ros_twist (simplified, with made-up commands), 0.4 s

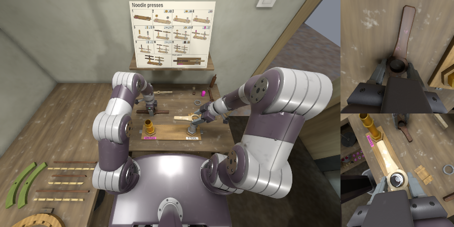R 357 -148 177, 15 49 -86, 95 -30 -1, 55. L 511 137 17, 0 0 -100, -100 1 0, 57. Base. Head 0 57. Camera 13 0 753, 54 0 -84, 0 -100 0

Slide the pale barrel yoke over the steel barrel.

right_twist: {linear: {x: -0.019, y: -0.001, z: -0.047}, angular: {x: 0.00, y: -0.01, z: 0.06}}
right_gripper: {position: 0.046}
left_twist: {linear: {x: 0.000, y: 0.000, z: 0.000}, angular: {x: 0.00, y: 0.00, z: 0.00}}
left_gripper: {position: 0.046}
cmd_vel: {linear: {x: 0.000, y: 0.000}, angular: {z: 0.000}}
head: {pan: 0.00, tilt: 0.00}
